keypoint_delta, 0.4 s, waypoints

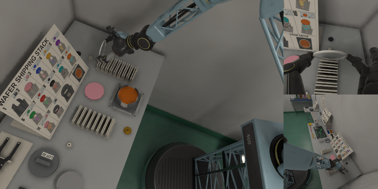R -29 867 665, -65 72 24, 28 -7 96, 95, tips 0 -62 176, 30 114 165, 0 57 178, -30 115 165. Camera 1008, 17 88 44, 98 -19 0

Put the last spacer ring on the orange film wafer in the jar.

R523478464563547520446467469t500502500i500500500m500496500r500499501
